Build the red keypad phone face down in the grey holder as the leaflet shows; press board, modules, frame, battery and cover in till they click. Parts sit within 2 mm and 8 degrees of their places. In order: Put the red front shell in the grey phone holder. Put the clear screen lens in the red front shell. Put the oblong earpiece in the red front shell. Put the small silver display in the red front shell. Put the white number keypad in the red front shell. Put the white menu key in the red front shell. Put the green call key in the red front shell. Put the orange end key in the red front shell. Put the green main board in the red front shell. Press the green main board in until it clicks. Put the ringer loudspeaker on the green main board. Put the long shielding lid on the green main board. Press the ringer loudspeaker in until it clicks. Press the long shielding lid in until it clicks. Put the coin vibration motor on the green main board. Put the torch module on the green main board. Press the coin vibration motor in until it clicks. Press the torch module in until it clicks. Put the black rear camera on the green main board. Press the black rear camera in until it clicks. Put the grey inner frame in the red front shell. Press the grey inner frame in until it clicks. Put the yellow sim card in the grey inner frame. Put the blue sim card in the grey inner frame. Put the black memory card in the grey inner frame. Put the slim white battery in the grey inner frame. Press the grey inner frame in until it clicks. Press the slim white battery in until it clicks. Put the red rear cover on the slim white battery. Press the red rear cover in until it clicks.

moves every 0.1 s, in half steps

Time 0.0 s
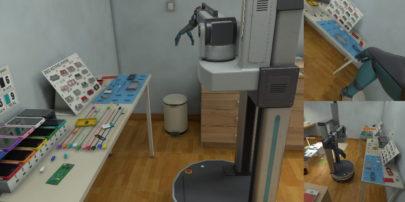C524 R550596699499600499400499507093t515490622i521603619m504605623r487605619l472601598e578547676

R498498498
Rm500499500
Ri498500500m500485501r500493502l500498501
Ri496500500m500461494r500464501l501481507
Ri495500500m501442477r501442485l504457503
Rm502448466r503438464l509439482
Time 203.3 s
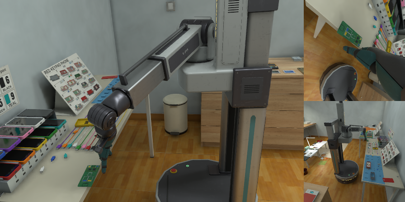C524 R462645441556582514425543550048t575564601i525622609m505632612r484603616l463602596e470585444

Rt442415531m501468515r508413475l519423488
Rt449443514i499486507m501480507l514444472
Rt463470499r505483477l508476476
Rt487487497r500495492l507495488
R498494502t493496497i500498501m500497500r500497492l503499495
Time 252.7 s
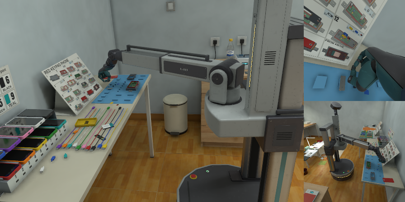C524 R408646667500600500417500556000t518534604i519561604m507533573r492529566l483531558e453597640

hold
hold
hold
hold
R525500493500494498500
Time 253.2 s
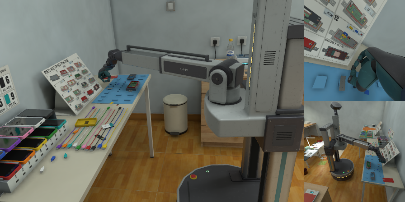C524 R409647667500600500417500555000t518534604i519561604m507533573r492529566l483531558e453597640

R553500488497488494500
R574500482495482493500
R584500480495480493500
R588500479495480493500
R590500481496478491500
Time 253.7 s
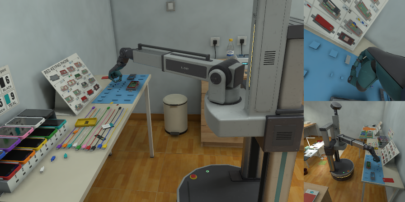C524 R430646662506600497409507540000t518534604i519561605m507533573r492529566l483531558e471596639

R590500479496478491500
R590502479496480489500
R584504480496480489500
R574508482496482491500
R545520489497488494500
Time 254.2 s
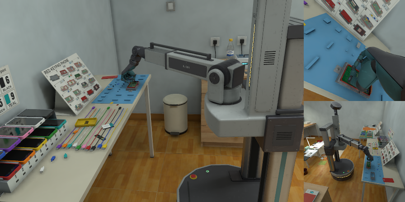C524 R453648657514599497404515523000t518534604i519561605m507533573r492529566l483531558e489595638

R517530495
R502522500
hold
hold
hold
hold
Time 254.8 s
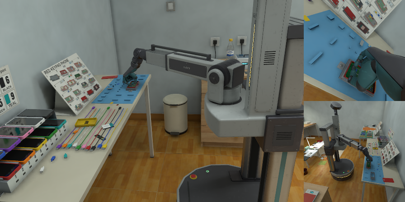C524 R454651657515599496404516522000t518534604i519561605m507533573r492529566l483531558e491598638

R500508498500492500500
R502516498500486500500
R502516500500488500500
R500512500500494500500
R500508500
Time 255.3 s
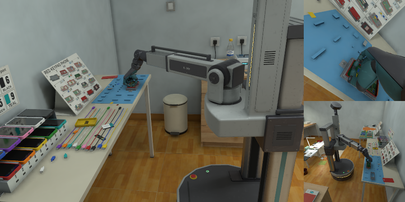C524 R455655657515599498402515514000t518534604i519561605m507533573r492529566l483531558e491601639

Rt499501499i500496497
Ri500499499r500500499l500500501
Rt500499500i500501500r500500501l499500500
Rr499500500l501500500
Rt500498500i500501501r500500499l501500500
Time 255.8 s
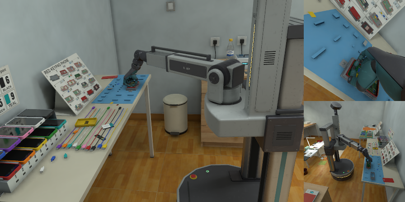C524 R455655657515599498402515514000t518534604i519561604m507533573r492529566l483531558e491601639

Ri499502501m500501505r500500503l500500502
Rm500502508r500501507l500500503
Rr499501506
Rm500501505r499501505l500501507
Rm500501504r499501504l500501507
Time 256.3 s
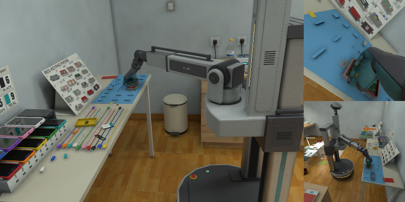C524 R455655657515599498402515514002t518532604i518563605m507534581r492530573l483531564e491601639

Rm500501504r500501504l499502507
R498498500r500501503l500501502
R498482502500498502500m500501503l500501502
R501468506501498506500r500500501l500500502
R505470513503500514500
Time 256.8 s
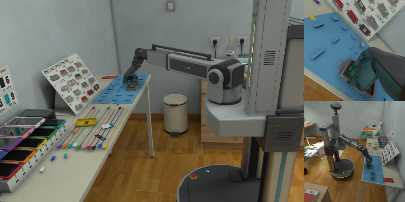C524 R455650658512599498402512513002t518532604i518563605m507536586r492531578l482532569e493598640

R504480520504500520500
R504488520503500518500m500501501l500500502
R503494514502500512500
R501496506
R500498502500500502500
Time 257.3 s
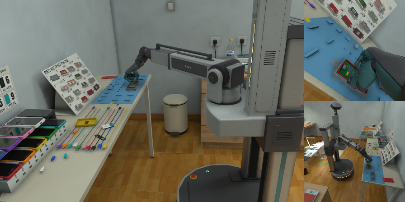C524 R456648662501600501401500513003t518532604i518563605m507536587r492531578l482532570e499598642

R498500500
hold
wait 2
R500500498
R499500496
hold
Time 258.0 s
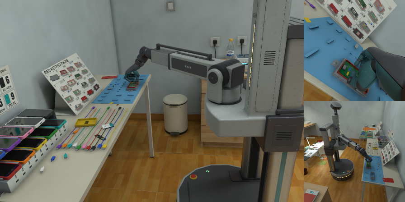C524 R456648661500600501401500513003t518532604i518563605m507536587r492531578l482532570e499598642

hold
hold
R486496501500516500500t500497500i500503500
R471490499500534500500
R461492499500548500500
R455498500500558500500
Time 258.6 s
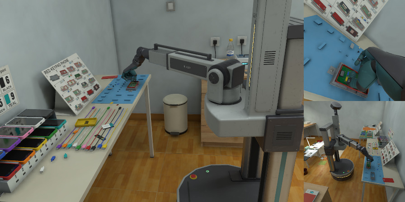C524 R451647661500600500406500535007t518530604i518566605m507537587r492531578l482532570e494597637

R451500499500562500500
R449500500502564500500
R449500500502562500500
R451500499502562500500
R451500499502562500500
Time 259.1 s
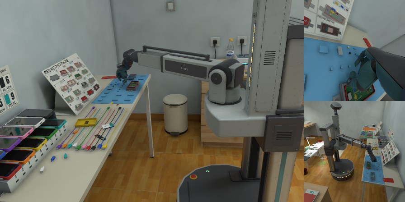C524 R438646662501600499442501582007t518529604i518566605m507537587r492531578l482532570e476597626

R451500499502562500500
R451502499502562500500
R451502501502562500500
R451500501502562500500
R455502500500556500500
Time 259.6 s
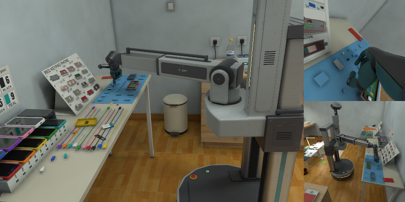C524 R425646662500600500497500600007t518529604i518566605m507537587r492531578l482532570e451597621

R467512500500540498500
R482520499502522498500
R491516498500510500500
R498506500500502500500
R500500500
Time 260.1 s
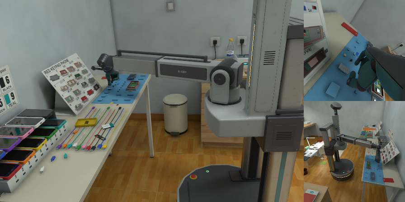C524 R420650662500600500518500598007t518529604i518566605m507537587r492531578l482532570e440600622

hold
R498502500
R488518502
R480532504
R480534504
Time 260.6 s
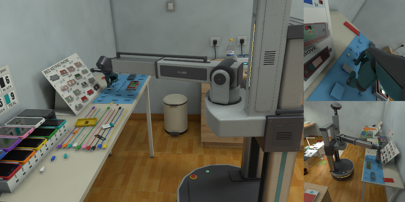C524 R417654662500600500518500598007t518529604i518566605m507537587r492531578l482532571e438603622

R486528503
R494522501
R498518500
R500510500
hold
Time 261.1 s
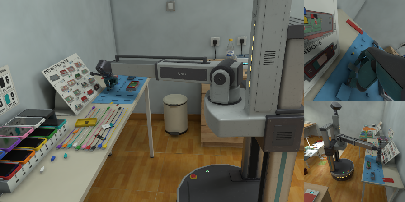C524 R416659662500600500518500598007t518529604i518566605m507537587r492531578l482532570e437608622

R500500500t500502500i500498500
Rt500505500i500495499
hold
Ri501495499
Rt500500499i500499499l500501500
Rt500503497i500497498m500498496r500499496l501500497
Ri500497498l502499496
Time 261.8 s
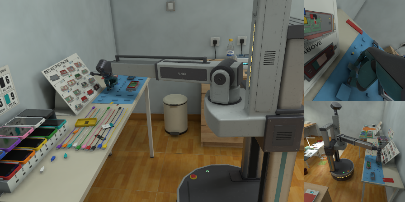C524 R416659663500600500518500598003t518531604i518562604m507536586r492531578l482532570e437608622

Rt500504498i501496498m500498496r500499496l502499496
Rm500498496r500499496l502499496
Rm500498496r500499496l501499496
Rm500499496r500499496l501499496
Rm500499496r500499496
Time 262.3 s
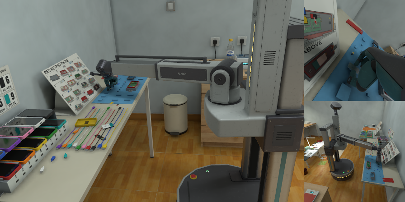C524 R416659662500600500518500598001t518532604i519562604m507533579r492529571l483530562e437608622

Rm500499496r500499496l501500498
R498500500
Rm500500497r500500496l500501499
hold
hold
R498498500m500500498r500500497l501501500
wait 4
R498496500
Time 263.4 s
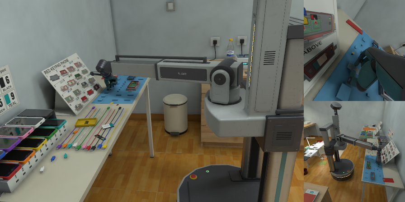C524 R416659662500600500518500598000t518532605i519562604m507533573r492529566l483531559e437608622

hold
hold
R500500500t500504499i500497499r499501498
hold
Ri500498500
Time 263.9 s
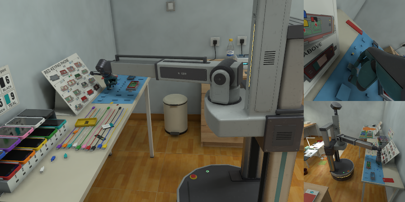C524 R416658663500600500518500598000t518537603i519557602m507532573r492529566l483531559e437607623

R500498500t500499501i500500501m499504514r499502512l499501512
R500496500t500502502i500498501
R500496500t500503501i501497500
Rt500504501i501496500
Rt500504500i500497499
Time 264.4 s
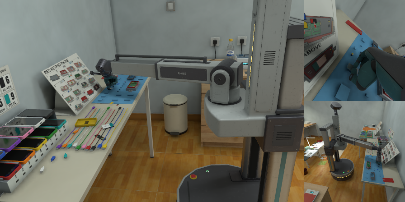C524 R416658663500600500518500598000t518540604i520554603m506536586r491531579l482532570e437607623

Rt500499500i499503501
Rt500495499i499507501r500500499
Rt500491501i499509502
Rt500490502i498510502
hold
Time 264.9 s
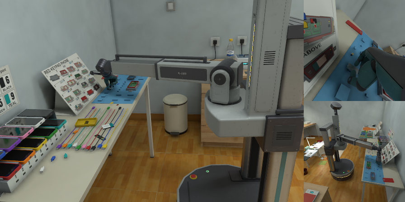C524 R416658663500600500518500598004t518531605i518564605m506537587r491532579l482532570e437607623

Rt500496499
Ri500501500
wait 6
R500500502
hold
hold
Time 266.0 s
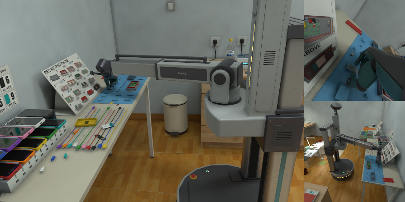C524 R416658663500600500518500598007t518529604i518566605m506537587r491532579l482532570e437607623

R500476498
R502452498
R513450495
R526462495
R522490496
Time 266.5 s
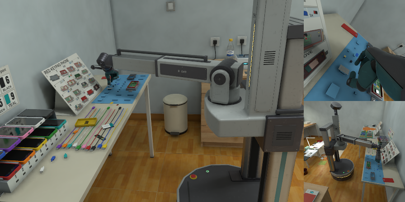C524 R420648662500600500518500598007t518529604i518566605m506537587r491532579l482532570e440599622

R508516499
R500518500
hold
hold
R500500498
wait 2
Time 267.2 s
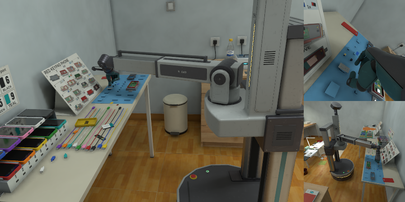C524 R421651662500600500518500598007t518529604i518566605m506537587r491532579l482532570e441601622

R488514502500496500500
R476528504500492500500
R476532503500492500500
R484526501
R492520501500498500500
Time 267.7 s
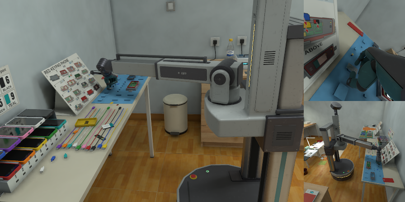C524 R416657662500600500513500599007t518529604i518566605m506537587r491532579l482532570e438606622

R498518500
R500510500
hold
R500500500t500502500i500498499
Rt500505500i501495499
hold
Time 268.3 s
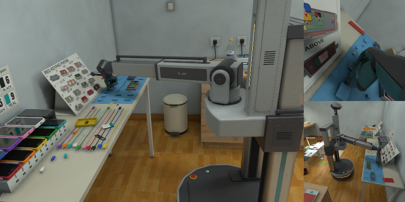C524 R416659662500600500513500599005t518531604i518565605m506536587r491532579l482532570e438608622

Ri500501500
Rt500500499i500499499
Rt500502498i500496498m500499497r500499496l501500498
Rm500498496l501499496
Rt500503499m500498496r500499496
Rt500504498i501496499m500498496r500499496l501499496
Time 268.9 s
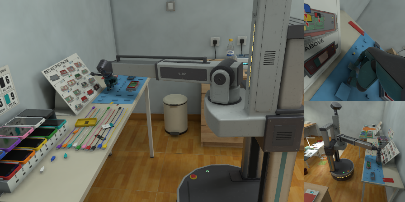C524 R416659662500600500513500599002t518532604i518562604m506535583r491531575l483531566e438608622

Rm500498496r500499496l501500496
Rm501499496r500499496l501500496
Rm501499496r500499496l501500497
Rm500499496r500499496l501500497
Rm500499496r500499496
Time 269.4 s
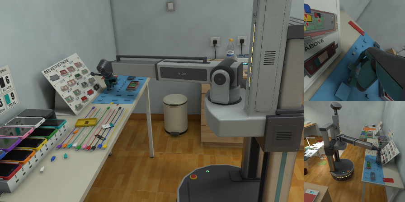C524 R416659662500600500513500599000t518532604i519562604m507533577r491529570l483531561e438608622

R498500500m500499496r500499496
hold
hold
hold
R498498500
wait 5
R498498500
R498496500
hold
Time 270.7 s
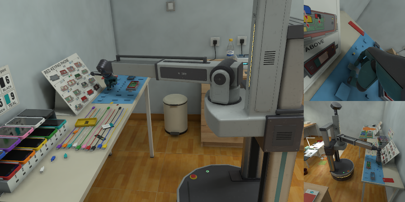C524 R416659662500600500513500599000t518532604i519562605m507532574r492528568l483531559e438608622

hold
Rt500503499i500496498m500501499r500500497
hold
R500498500
R500496500r500501498
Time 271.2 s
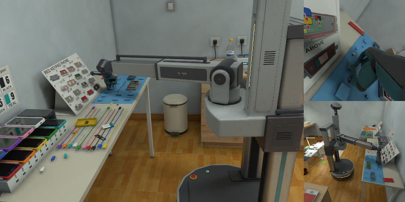C524 R416658662500600500513500599000t518534604i519561604m507533572r492528567l483531559e438607622

R500496500t500503498
R500494500
R500490498
R500482498
R500478500
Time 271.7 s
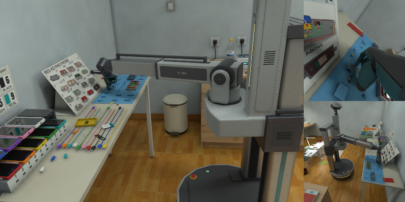C524 R416655662500600500513500599000t518535604i518561604m507533572r492529567l483531559e438605622

R500486500
hold
hold
R505474503
R518450507
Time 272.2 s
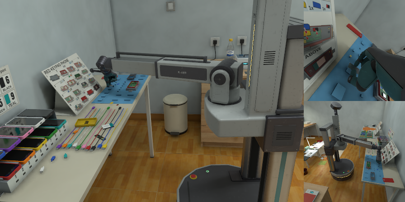C524 R417651663500600500513500599000t518535604i518561604m507533572r492529567l483531559e438601622

R550462515500502500500
R578486524500504500500
R591498527500504500500
R593500529500504500500
R593500531
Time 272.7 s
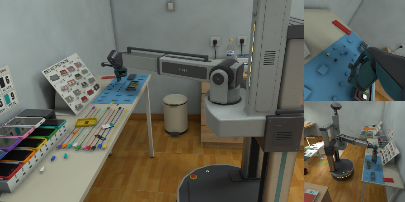C524 R437646669499600500516500599000t518535604i518561604m507533572r492529567l483531559e457597627

R593500529502504498500
R589504528502504498500
R578510526500504500500
R550522515
R517532505
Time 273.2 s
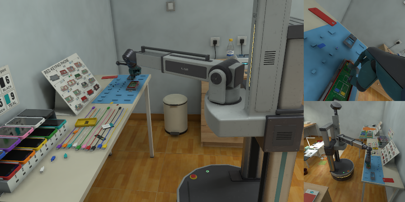C524 R458649676499600500518500598000t518535604i518561604m507533572r492529567l483531559e476599632

R500524502
hold
R498500498
hold
hold
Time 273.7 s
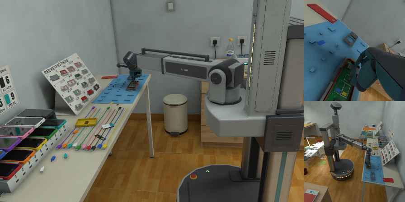C524 R459652676499600500519500598000t518535604i518561604m507533572r492529567l483531559e476602632

hold
R498508500500494498500
R496516501500488498500
R498516500500490498500
R498512500
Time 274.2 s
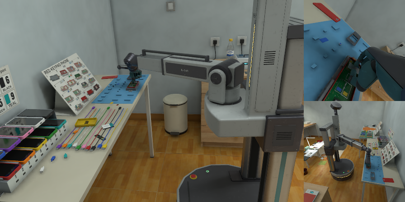C524 R458655676501600500512500599000t518535604i518561604m507533572r492529567l483531559e477604632

R498508500500498500500
Rt499503498i500497499r500500498
R500500498t500501500i500499500r500500499l500500501
Rt500499500i500501500r499500500l500500501
Rr499500500l501500500
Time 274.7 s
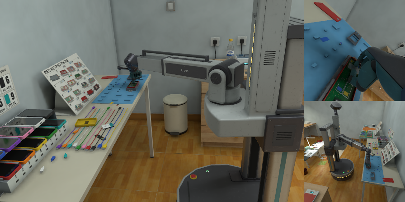C524 R458655676501600500512500599000t518534604i518561604m507533572r492529567l483531559e477605632

Rt500498500i500501500r500500499l501500500
Ri500501500m500501503r500500503l500500502
Ri500501500m500500507r500501507l499501505
Rm500500508l500500505
Rm500501504r500502506l500501508
Rm500501503r500501504l500501508
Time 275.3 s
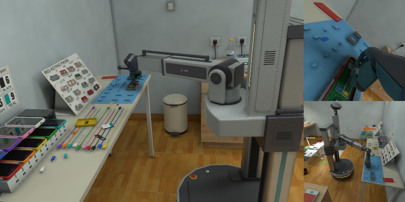C524 R458655676501600500512500599000t518533604i518563604m507533580r492530574l483531564e477605632

Rm499501503l500500503
R500496500m499501503r500500502l499501502
R508478499m500501503l500501502
R516460497m500501503
R526464495m500501503
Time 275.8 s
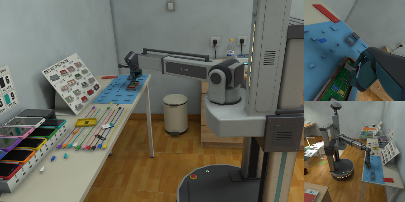C524 R460651676500600500512500599001t518533604i518563604m507535584r492531578l482532570e479601631

R529478494m500501503l500500501
R520490496m500501502
hold
Rm500501501
hold
R500500498i500501501
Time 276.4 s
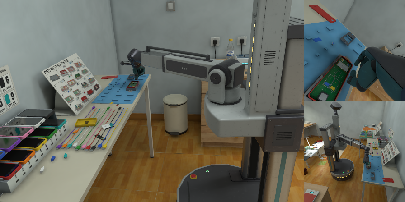C524 R464648675501600500512500599002t518533604i518563604m507536587r492531578l482532570e483598630

Rt512506502i499507504m499503506r499501501
Rt534521500i497531510m497525528r498510518l499501505
R498500500t545538491i503561499m495572534r494545538l491519526
Rt536551477i507565485m497598512r492584529l481556530
Rt510552469i507543483m501588484r493593501l478578509
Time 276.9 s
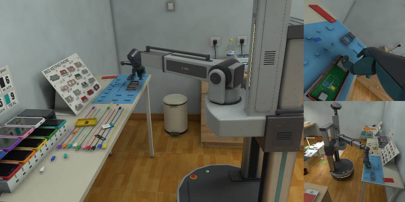C524 R465648675501600500512500599028t564566599i520619609m502599624r486570616l475550595e483598630

Rt490539475i507518488r497565484l483566490
Rt489521486i504506495m502511492r500529483l495529488
Rt493506498i503500500m500493506r500509493l500508494
Rt496493509i503492508m500453523r501484511l502496503
Rt491484517i502479517m500407505r504432517l506466513
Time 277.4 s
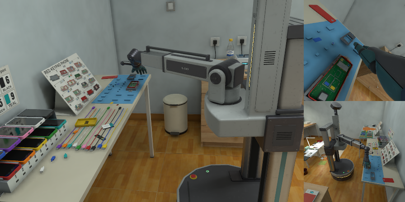C524 R465648675501600500512500599017t557602577i527635598m504632613r483633601l460612589e483598630

Rt482479517i502477517m501398469r507399487l516430501
Rt480483511i501483511m502430456r508412458l519425476
Rt484489506i500491505m501473465r505454455l510449466
Rt492497500l508481475
Rt498498499i500498501m500498491r500498491
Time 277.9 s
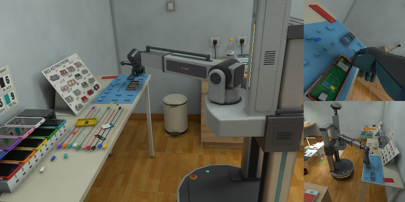C524 R465648675501600500512500599000t533580595i529611616m505530581r492527574l479530571e483598630

R497500494t500498500i500499500r500499495l503499494
R490500469l502500497
R482502440502500500500l502500497
R478502419504500501500l501500498
R474502405l501500498
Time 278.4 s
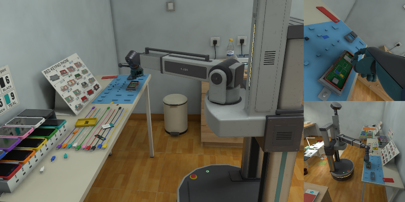C524 R462648664500600502512498599000t533578595i529610616m505529574r492526569l481529566e481599619

R473502401502500500500l501500498
R473506403
R478512419500500500500
R482518440500500500500
R490520469
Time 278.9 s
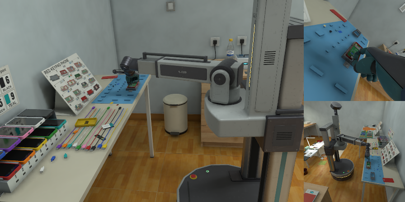C524 R456651640500600504512496599000t533578595i529610616m505529574r492526569l481529565e478602598

R496520491
R498518498
R498518500
R498518500
R500520498
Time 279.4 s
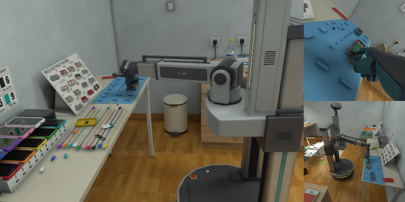C524 R455654639500600505512495599000t533578595i529613614m505529574r492526569l481529565e477605597

R500522500i500497502
R498524502i500496502
R498524502
R498524502
R499524504i499493503
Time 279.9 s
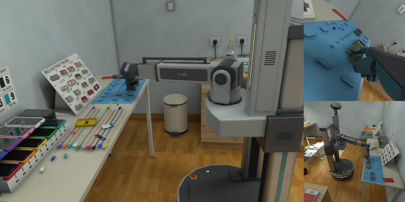C524 R455656638499600508512492599000t533578595i529616613m505529574r492526569l481529565e477607595

hold
R499520506i500491504
R499516506
R501506506i500490505
R501496506i500490505
